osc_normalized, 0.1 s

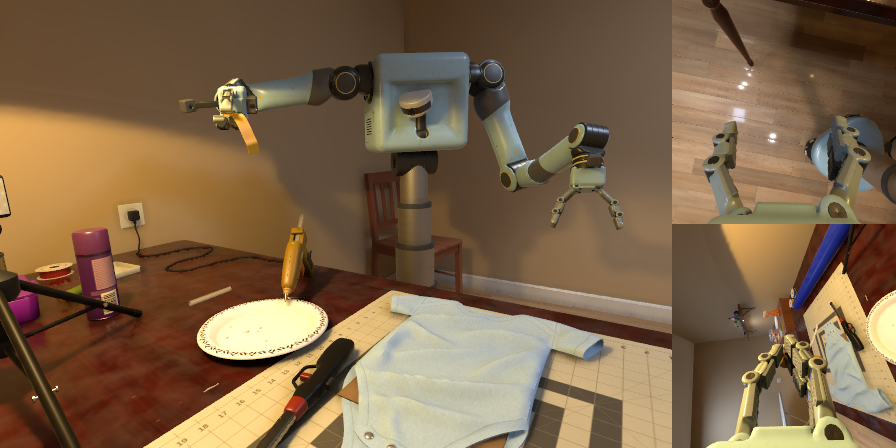R 585 -529 1123, 96 3 -27, -27 -4 -96, 2. L 489 249 848, 35 -26 -90, -59 -81 1, 104. Camera 1250 -423 1044, -98 11 -19, 12 99 -5

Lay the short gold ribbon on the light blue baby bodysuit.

[0.031, 0.057, -0.066, 0.263, 0.044, -0.121, 0.91, 0.000, 0.000, 0.000, 0.000, 0.000, 0.000, -1.00]
